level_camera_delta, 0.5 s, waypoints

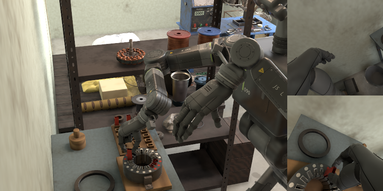R -55 853 1065, 0 100 -3, -100 0 9, 5, tips 15 33 124, 16 61 125, 7 45 63, -10 43 56, -22 42 51. L 136 533 750, 0 100 0, 94 0 34, 96, tips 15 12 123, 21 -106 124, 4 -106 125, -13 -107 122, -28 -104 102. Camera 964, 0 50 86, 100 0 0

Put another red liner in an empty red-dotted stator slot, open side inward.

R500510501500500500495t501508498i502491497m500500500r500500500l500500500 L500500502500500500500
